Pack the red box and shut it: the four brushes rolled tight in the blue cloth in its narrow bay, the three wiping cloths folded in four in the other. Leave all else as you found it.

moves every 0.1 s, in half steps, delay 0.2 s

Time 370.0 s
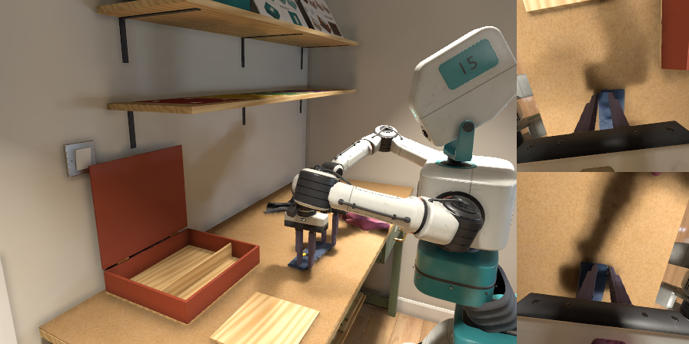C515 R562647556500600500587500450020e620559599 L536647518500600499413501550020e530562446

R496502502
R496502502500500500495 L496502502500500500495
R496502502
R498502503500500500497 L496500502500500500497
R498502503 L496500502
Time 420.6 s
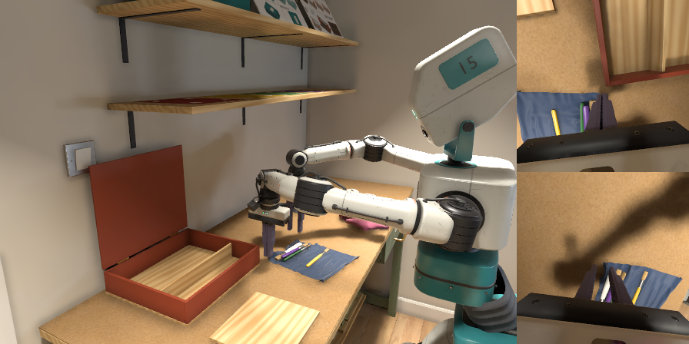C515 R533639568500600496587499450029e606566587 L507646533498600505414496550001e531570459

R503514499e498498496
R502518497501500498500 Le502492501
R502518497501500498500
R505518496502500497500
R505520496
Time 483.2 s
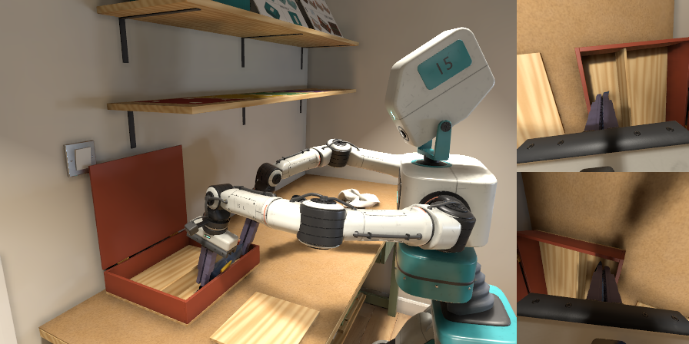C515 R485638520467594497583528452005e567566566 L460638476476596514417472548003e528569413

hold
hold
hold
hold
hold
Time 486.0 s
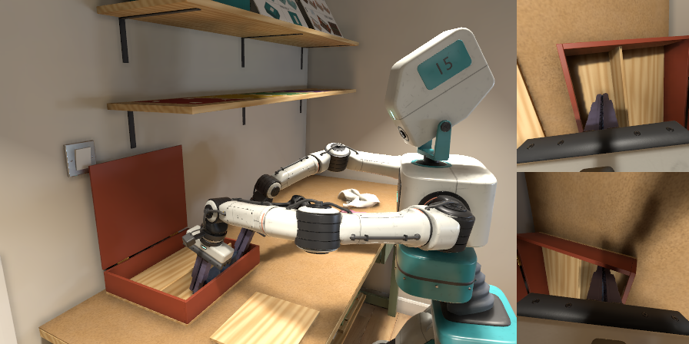C515 R479645524459591501581536453005e567570566 L454645480469593518420464547003e527572415

R492504505 L492504505502500504500
R496502502501500503500
hold
L500500500
hold
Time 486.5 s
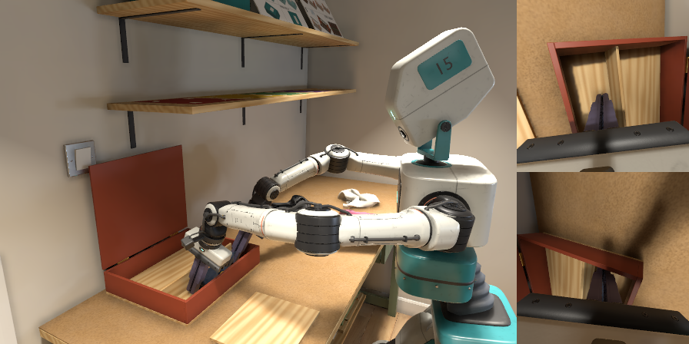C515 R477646525457590502580539454005e567571565 L452646481467592520421461547003e527573415

hold
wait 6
R500500500500500500510 L500500500500500500510
R500500500500500500508
hold
hold
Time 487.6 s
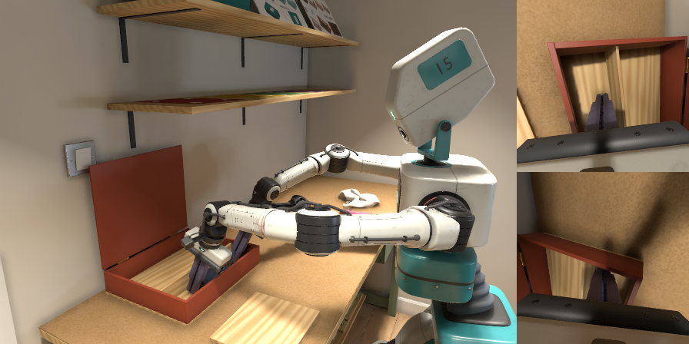C515 R477646525457590502580539454005e567570565 L452646481467592520420461547003e527573415

hold
hold
hold
hold
hold
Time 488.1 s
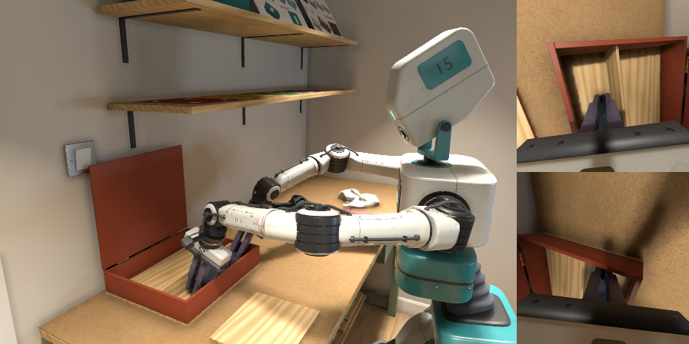C515 R477646525457590502580539454013e567570565 L452646481467592520421461547013e527573415

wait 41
R500500500500500500506 L500500500500500500505
hold
hold
hold
hold
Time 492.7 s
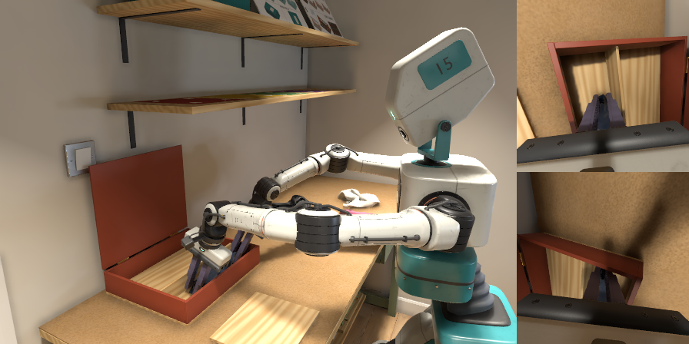C515 R477646525457590502580539454013e567570565 L452646481467592520421461547018e527573415

hold
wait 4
R503494502 L499496494
R508486505 L498490489
R511478505501500498500 L499482483
R514474504 L500478481500498500500
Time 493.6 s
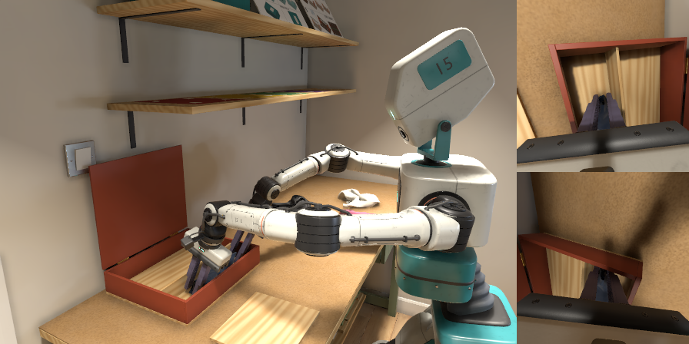C515 R478645525457590502580539454019e567570566 L452646480467592520420461547018e527573415

R515470502499500497500 L502474482498498499500
R513468501 L506470487
R512468500499500497500e507474504 L508468491
R513470499 L508466491499500497500
R514470500499500497500 L509468489
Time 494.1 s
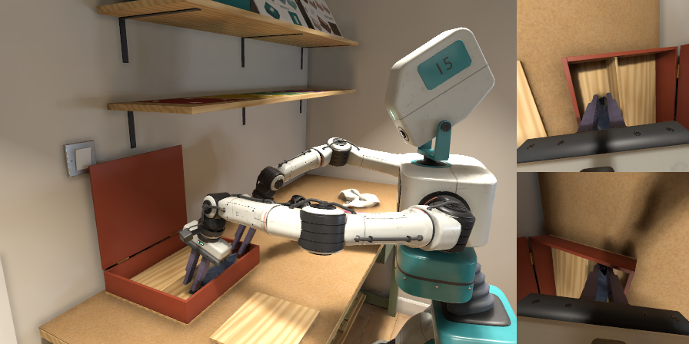C515 R481637526458591502580538454019e568565569 L452639476467592519420462546018e529571412

R514470500 L508468491499500497500
R513468501499502497500 L510468492
R513468501 L509468494497500498500
R515470502498500499500 L509468494
R515470502 L509468496e507478497
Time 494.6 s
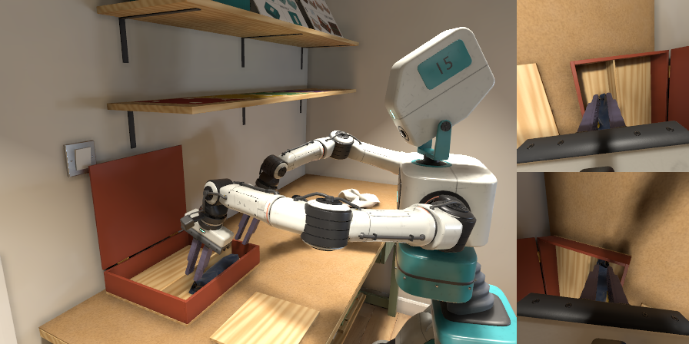C515 R485629526460592502581536453019e570560571 L455630474469593518419464546018e530567409

R515470502499500497500 L510468495499500497500
R513472501499500497500 L509468494
R511476502 L505474496
R509484501 L505482496
R504492500
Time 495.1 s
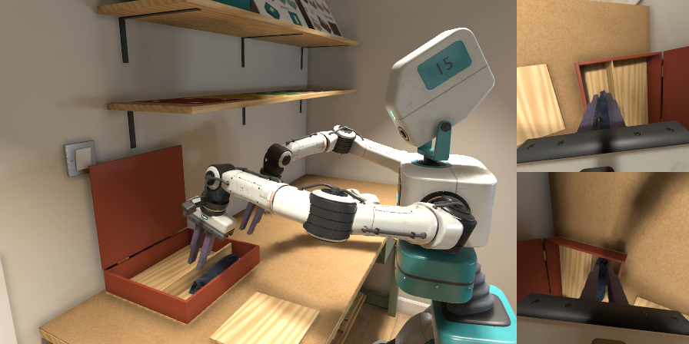C515 R489621526461592501581535453019e573555574 L457621472470594517419465547018e531563409

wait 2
L500500500
hold
R497502498498500499497 L503504502499500497497
R492506495497498501497 L506510506497500493500
R485514493496498502500e496504495 L508518510493500489500
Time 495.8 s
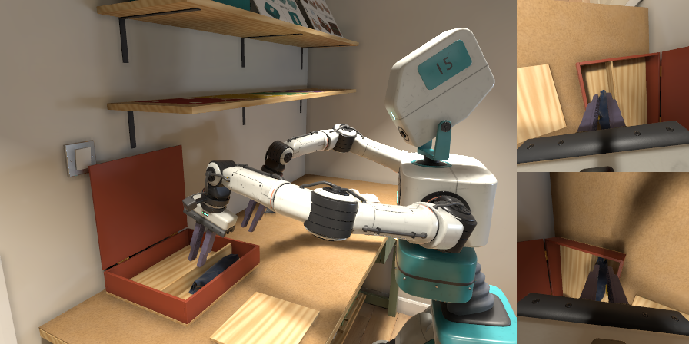C515 R490619526461592501581534453019e573554574 L458619472470594517419465547018e532562408

R479520492496498502500 L510524514491502485496
R475522491495498504496 L514528516489500484500
R473522490493498503500 L514530516490500482497
R473520490493498503497 L513530513492500483500
R474522488495496504500 L511532512492500486497
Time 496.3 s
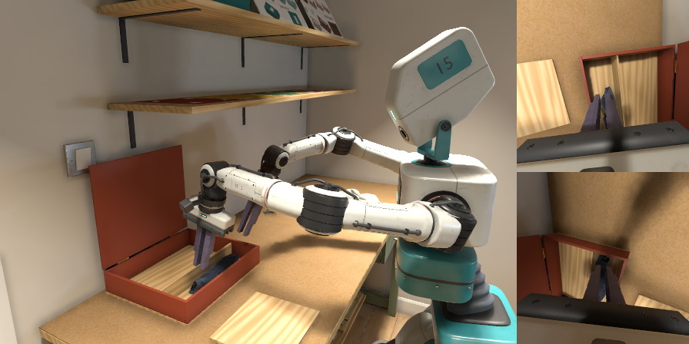C515 R485623524460592497581534453012e572557573 L460624475481598511416478549011e529563417

R475522487494496506497 L509532513491500487500
R476522489494498506500 L509532513493500489500
R474522488493498503500 L510532511492500490500
R475520487493496503500 L508532510492500490500
R476520485492496505500 L505532508495500492500
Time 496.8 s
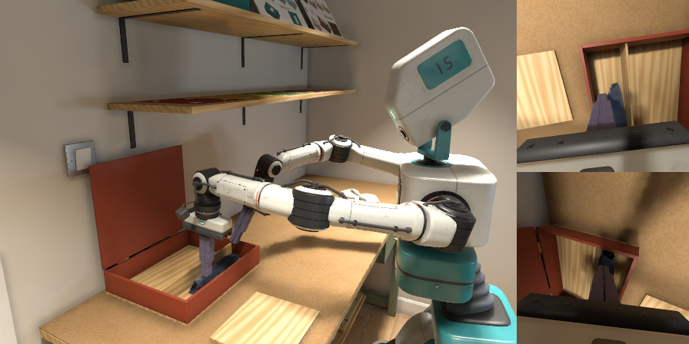C515 R478629522457590491581534453000e569564570 L463633478495600504414494550000e525567429

R476522485491498506500 L502534504
R475522484491498506500 L500534500
R476520485492496505500 L498534499500500500500
R481520488495496504500 L500530500e499510502
R489520491 L502524501e499502502
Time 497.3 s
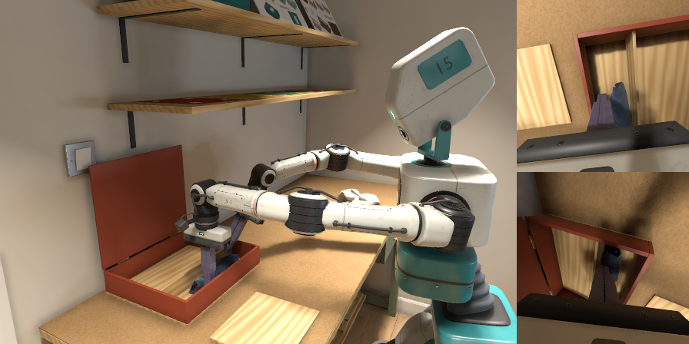C515 R472635518454587483581534453000e567571567 L464642480500600500414500550000e524572435

R497512498 L500514500e500500500
R500504500 Le499500502
R500502500
hold
hold
